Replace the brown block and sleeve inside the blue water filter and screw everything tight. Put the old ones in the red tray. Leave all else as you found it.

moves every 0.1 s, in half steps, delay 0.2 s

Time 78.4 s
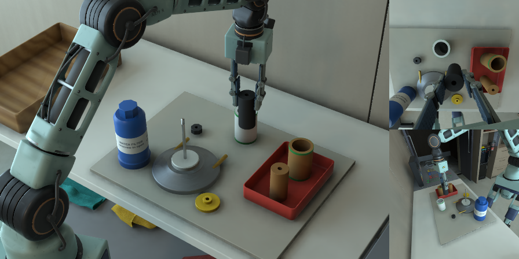C539 R522726556501600500593500464040e458639498

R407438472
R401444472
R407460474
R421480477
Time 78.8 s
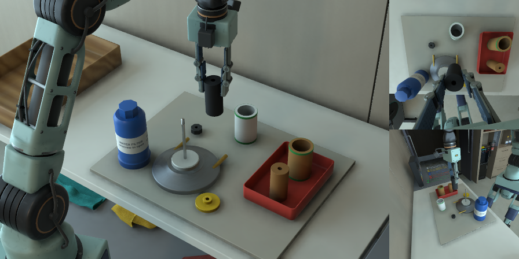C539 R505714550500600501593500464040e447629489

R445502486
R472520493
R492524498
hold
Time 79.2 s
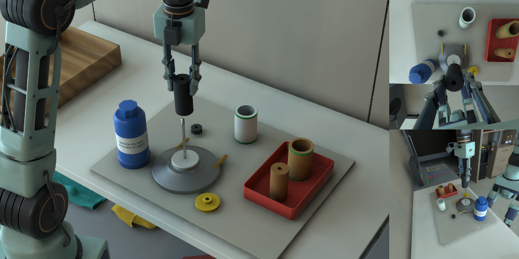C539 R489712546500600500593500464040e437623478

R500502500
hold
hold
R500502500
hold
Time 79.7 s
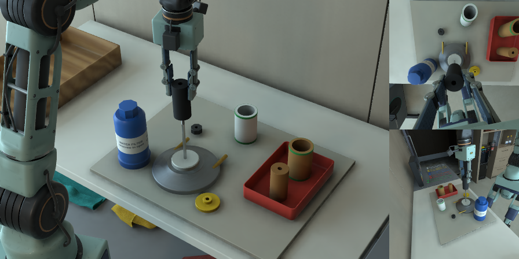C539 R489714546500600500593501464040e437623479

R500504500
R500506500500500498500
R500508500
R500508500
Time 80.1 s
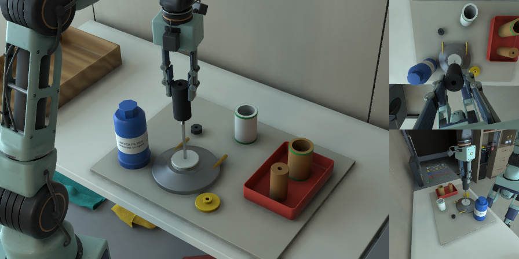C539 R489714546500600500593500464040e437623479

R500508500
R500506500
R500504500
hold
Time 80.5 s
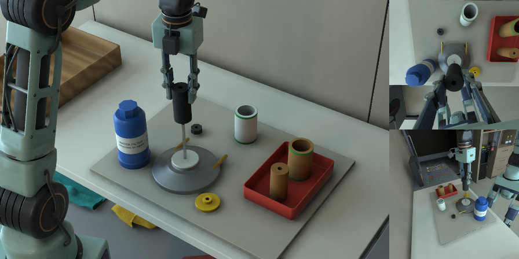C539 R489716546500600500593500464040e437623479

hold
hold
R500520500
R500542500
R500564500
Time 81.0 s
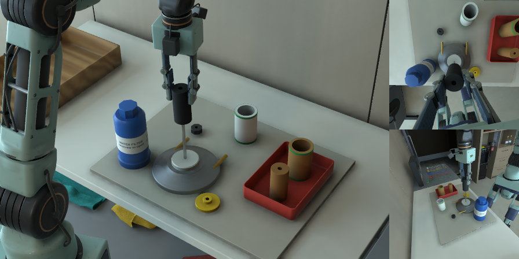C539 R489717546500600500593500464040e437623480

R500576500
R500582498
R500580498
R500566500
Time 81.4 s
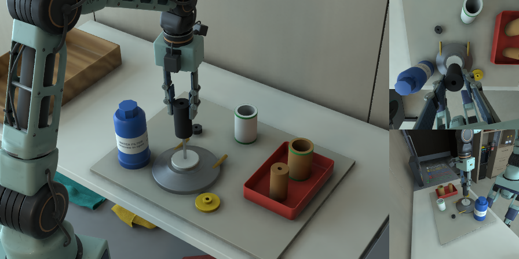C539 R489732546500600500593500464040e440626485

R500552500
R500532500
R498514500
hold
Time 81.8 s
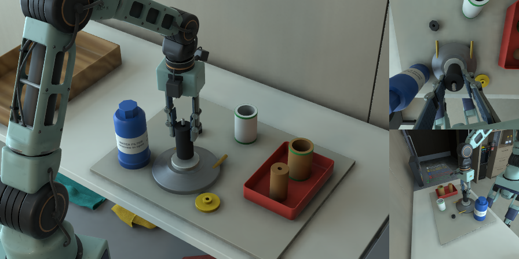C539 R489746546500600500593500464040e443628489

R500500500
hold
hold
R500500500500500500540
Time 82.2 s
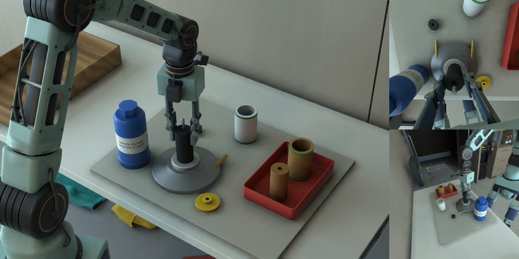C539 R489747546500600500593500464040e443628489

hold
hold
hold
hold
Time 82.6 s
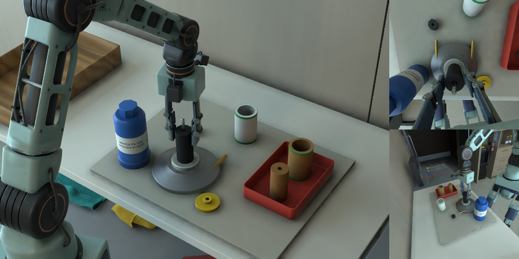C539 R489747546500600500593500464057e443628489

hold
hold
hold
R500490500
R500468500
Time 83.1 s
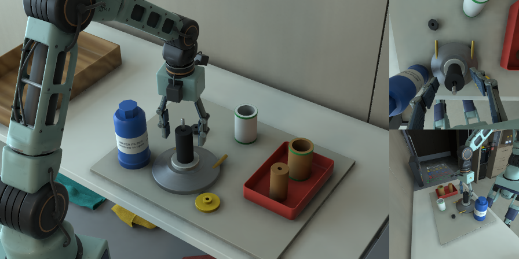C539 R489747546500600500593500464080e443628489

R500440500
R500410500500502500500
R502408502500506500500
R506430504498510500500
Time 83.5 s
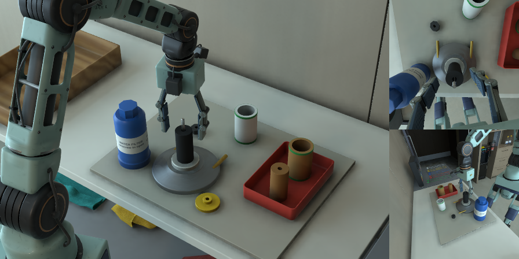C539 R489737546500600500593500464080e440625484

R525456519498512502500
R550482538500512502500
R574506555500512500500
R585526565500512500500
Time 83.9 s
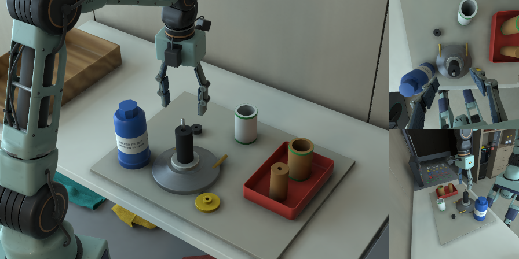C539 R493723549500600500590500457080e441626486

R589538569500512500500
R589546567500512500500
R585552563502512498500
R580560561502512498500
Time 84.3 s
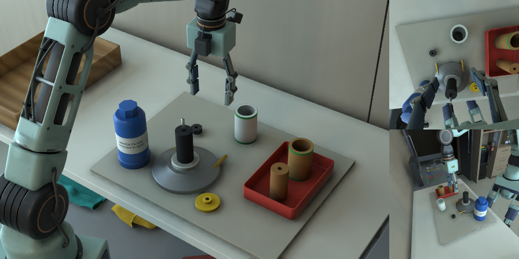C539 R511729563499600499586500449080e456641503

R566560549502510498500
R541552532502506498500
R521532515502504498500
R506512506
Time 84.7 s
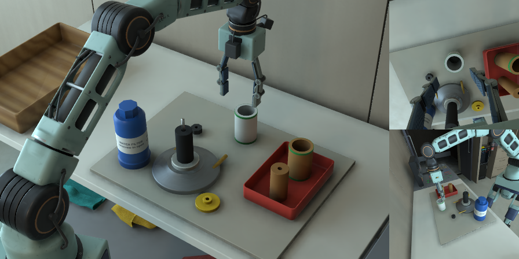C539 R527741575499600499582500443080e467660513

hold
R500500502502500500500
hold
hold
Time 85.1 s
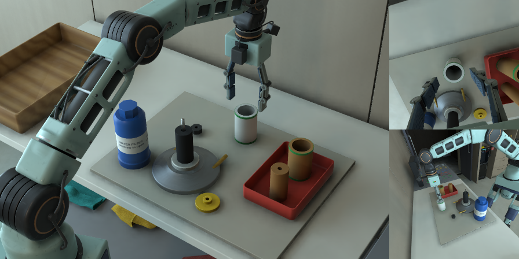C539 R528744576500600499581500441080e468661514

R500526500
R500552500
R500564502
R500556502
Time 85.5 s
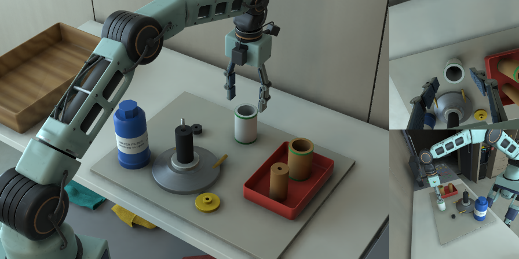C539 R528748576500600500581500441080e469662514

R498536500
hold
R500500500
R500500500
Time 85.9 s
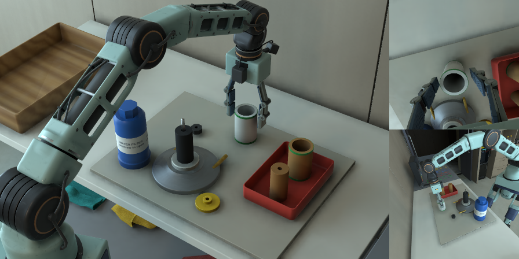C539 R528758576500600500581500442080e469665516

R500500500500500500474
hold
hold
hold
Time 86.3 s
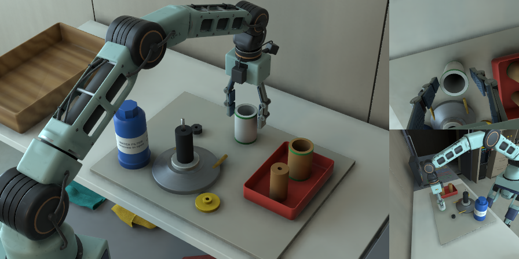C539 R528758576500600500581500442077e469665516

hold
hold
R500496500
R500480500
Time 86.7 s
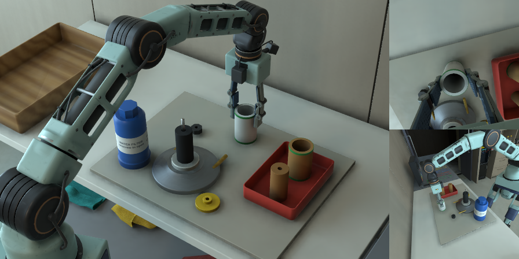C539 R528758576500600500581500442057e469665516

R498458498
R490428490
R477406483
R461400472
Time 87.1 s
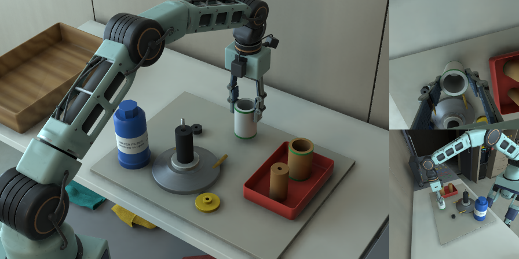C539 R528751576500600500581500441057e469663515

R450408462
R442414454e440424456
R434420451498500500500
R428426447
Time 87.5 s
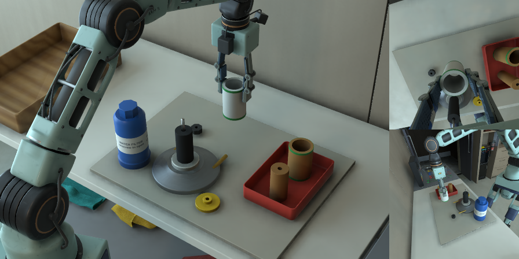C539 R517728568500600501581500441057e457643505

R426434443
R424444439
R422454439
R434474447
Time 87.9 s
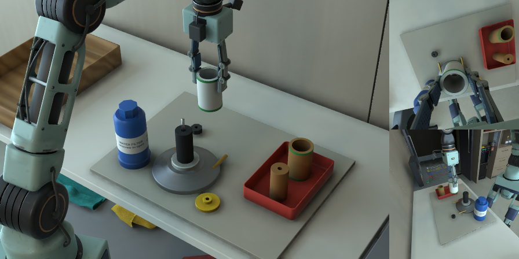C539 R501714555501600501581500441057e443629490

R448498458
R469530477
R488552492
R498556500
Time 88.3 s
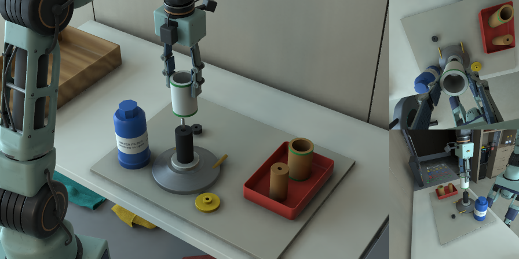C539 R489713546500600501581500441057e436623479

R500548500
R500526498
hold
R500500500
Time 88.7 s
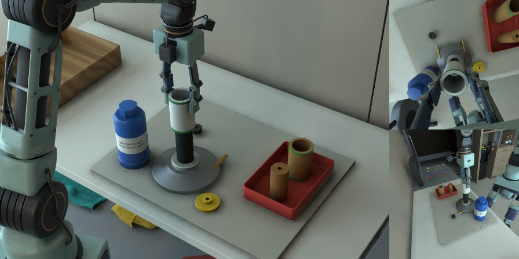C539 R489723546500600500581500441057e437624482

hold
hold
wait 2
R502502502
R502504502
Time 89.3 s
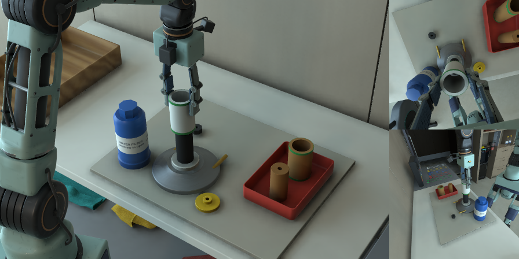C539 R489723546500600500581500441057e437624482

R500508500
R500508498
R500508500
R500508500
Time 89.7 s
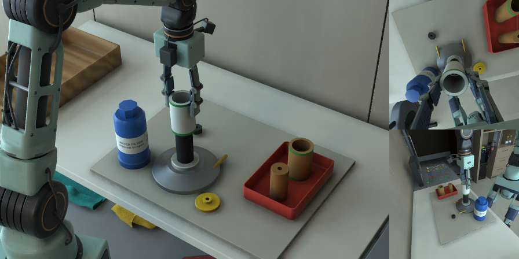C539 R489724546500600500581500441057e437624482

R500508500
R500508500
R500508500
hold
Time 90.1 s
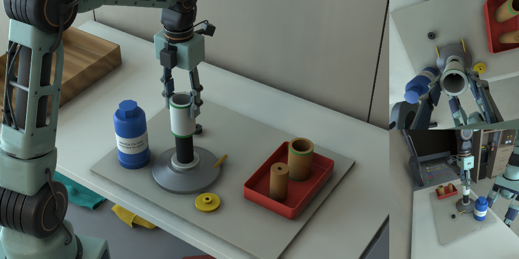C539 R489725546500600500581500441057e437624483

hold
R498504498
R498500496
R498496496
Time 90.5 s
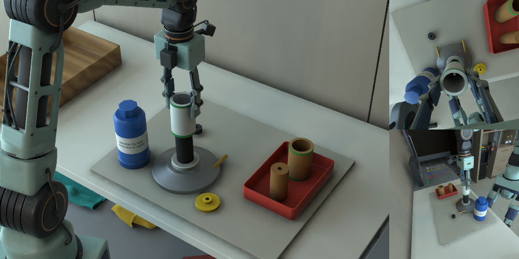C539 R489725546500600500581500441057e437624483

R500496498
R500502500
R500506500
R500506500
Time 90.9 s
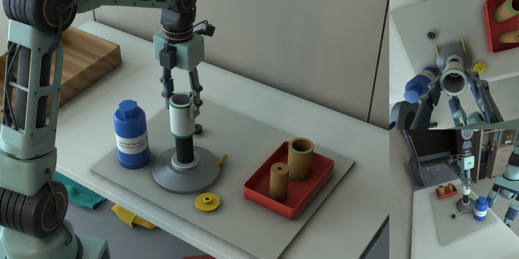C539 R489725546500600500581500441057e437624482

hold
hold
R500520500
R500544500
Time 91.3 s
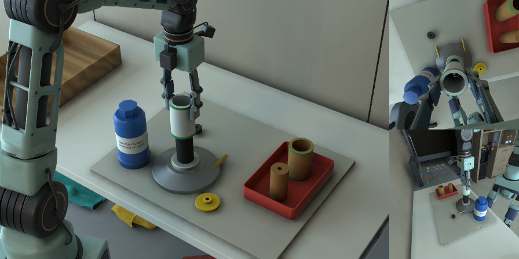C539 R489726546500600500581500441057e437624483

R500566500
R500574500
R500568500
R500554500
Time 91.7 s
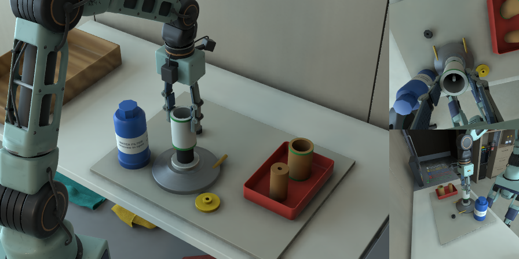C539 R489739546500600500581500441057e440627488

R500532500
R500514500
R500504500
hold
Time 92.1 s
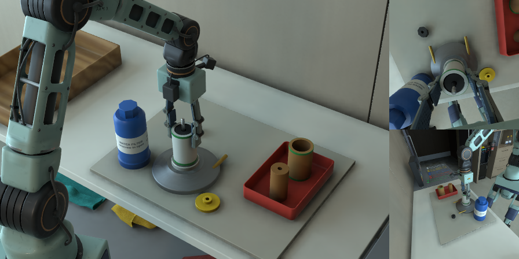C539 R489747546500600500581500441057e442629491

hold
R500500502500500500514
hold
hold
hold
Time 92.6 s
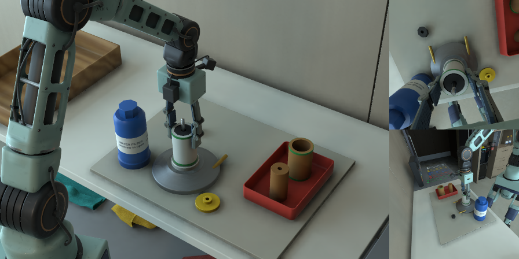C539 R489747546500600500581500441063e442629491

R500490500
R500472500
R500444500500498500500
R500416498498494500500
